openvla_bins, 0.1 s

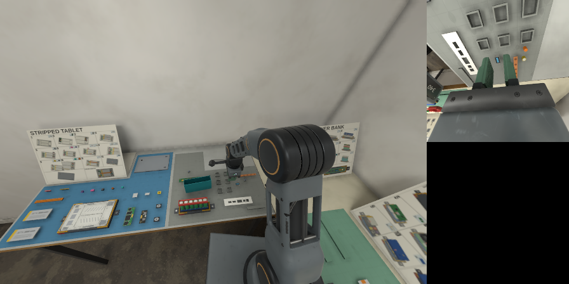R 92 173 725, -1 73 69, -12 -68 72, 23. Base. Camera 1530, 0 -73 -69

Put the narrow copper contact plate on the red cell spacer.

141 125 138 128 128 128 61 128 128 128
